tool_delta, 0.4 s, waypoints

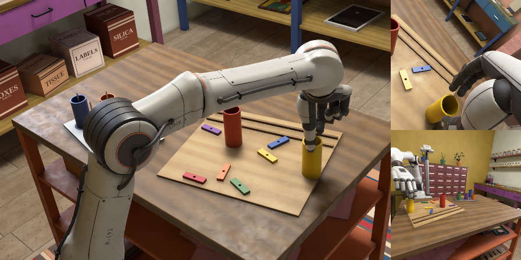R 205 776 1051, 0 100 0, 30 0 95, 53, tips 21 29 176, 34 103 178, 9 104 178, -14 57 94, -30 56 85. Base. Camera 902, -6 57 82, 100 10 0

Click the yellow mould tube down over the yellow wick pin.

R501500524t500500500i500500500m500499500r500500500l501500500 B500500500
